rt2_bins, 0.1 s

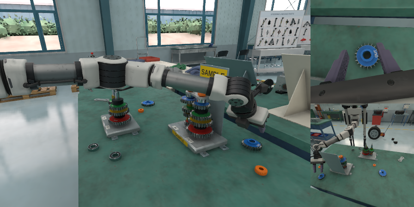R 990 -312 88, 69 2 -72, 3 -100 1, 52. Base. Camera 383 -542 389, 56 75 -35, 79 -61 -3

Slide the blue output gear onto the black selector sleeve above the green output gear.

0 130 128 119 128 128 128 134 128 128 128
